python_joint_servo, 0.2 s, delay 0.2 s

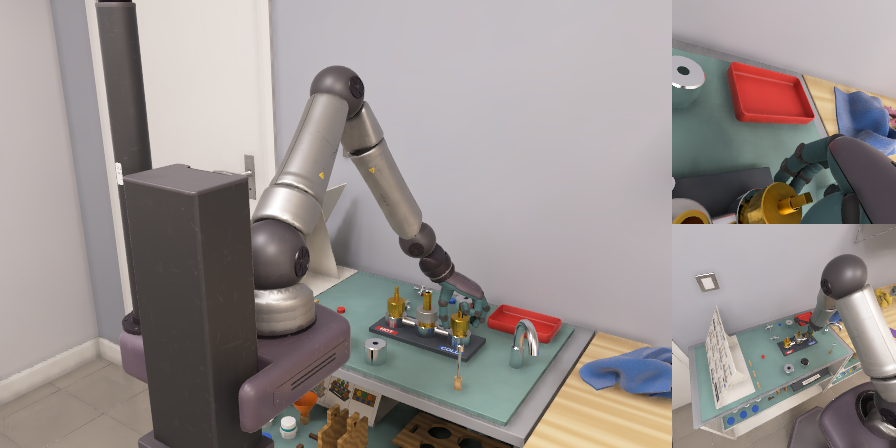R joints -13 51 -23 107 69 -8 -27, 559 -104 81, -1 -1 -100, 75 -66 -1, 50, tips 15 14 124, 24 79 125, 6 79 125, -10 40 66, -22 39 60. Torso joints 737. Base. Camera -607 -609 724, 77 56 -32, 58 -81 -1
arm.servo_j([-0.225, 0.886, -0.395, 1.872, 1.212, -0.142, -0.476])
arm.gripper.move(0.050)
arm.move_thumb(0.015, 0.014, 0.124)
arm.move_index(0.024, 0.079, 0.125)
arm.move_middle(0.006, 0.079, 0.125)
arm.move_ring(-0.010, 0.040, 0.066)
arm.move_little(-0.022, 0.039, 0.060)
torso.move(0.737)
base.move(0.000, 0.000, 0.000)

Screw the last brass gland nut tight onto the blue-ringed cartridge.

arm.servo_j([0.084, 0.818, -0.080, 1.900, 0.769, -0.244, -0.426])
arm.gripper.move(0.051)
arm.move_ring(-0.010, 0.041, 0.066)
arm.move_little(-0.021, 0.039, 0.060)
